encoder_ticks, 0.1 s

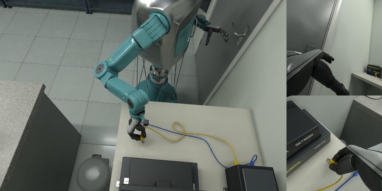R joints -34 42 60 121 50 -102 127, 250 -589 89, 61 16 -77, -54 -63 -56, 8, tips 18 49 122, 21 73 124, 6 71 125. L joints -42 -7 23 129 112 -50 -48, 279 192 78, 52 -80 -30, -80 -32 -51, 96, tips 15 12 123, 21 -106 124, 4 -106 125. Torso joints 379. Base. Camera 378 -822 936, -26 42 -87, 82 57 3
1663,2531,2727,3427,2617,886,3490,8,18,49,122,21,73,124,6,71,125,1572,1967,2305,3514,3324,1481,1500,96,15,12,123,21,-106,124,4,-106,125,379,0,0,2048

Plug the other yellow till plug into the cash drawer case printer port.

1650,2508,2772,3390,2702,918,3485,0,20,58,118,20,67,123,5,69,124,1573,1967,2304,3511,3325,1480,1498,96,15,12,123,21,-106,124,4,-106,125,380,0,0,2048
